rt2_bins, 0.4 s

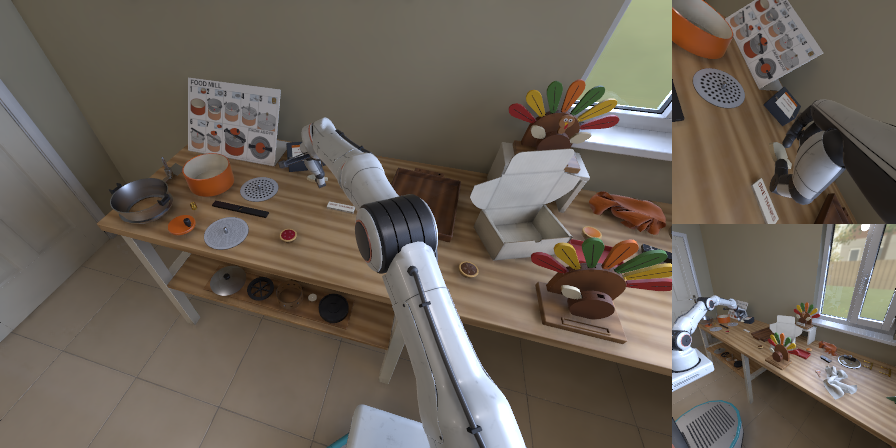R 811 476 944, 17 -9 -98, 83 55 9, 14, tips 24 41 155, 25 89 157, 9 64 89, -14 60 80, -31 59 73. Base. Camera 20 181 1599, 66 19 -72, 28 -96 0

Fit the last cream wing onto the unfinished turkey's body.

0 146 65 168 156 146 94 255 128 128 128 128 128 128 128 128 128 128 129 127 128 128 128 128 128 128
